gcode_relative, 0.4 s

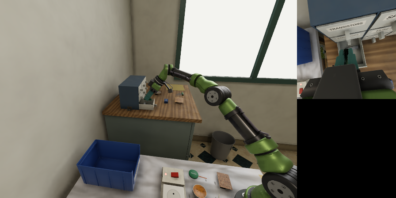R 652 16 78, 41 38 -83, 70 -72 1, 12. Camera 54 445 405, 73 -54 -42, -59 -81 0

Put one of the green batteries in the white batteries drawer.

G91 G1 X-0.4 Y-0.6 Z-23.6 A-1.1 B0.8 C-0.1 S0.5
